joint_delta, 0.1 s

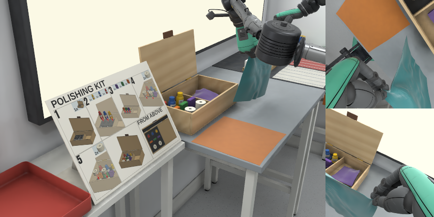R joints 51 73 -23 119 78 -67 39, 510 -247 1077, 12 34 -93, 99 8 15, 0, tips 15 44 125, 24 50 125, 6 51 126, -10 43 56, -22 42 51. L joints 108 23 -87 71 125 -95 147, 511 -25 1076, -17 -85 -50, 29 -53 80, 0, tips 15 -42 124, 24 -49 125, 6 -49 126, -10 -43 56, -22 -42 51. Torso joints 234. Base. Camera 36 1218 1439, 53 -74 -42, -81 -58 0

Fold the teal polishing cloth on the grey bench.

R466569520526584533459500t501512496i498493498m499493497r500500500l500500500 L504539495589510529539500t501490497i498505498m500504498r500500500l500500500 B500500500
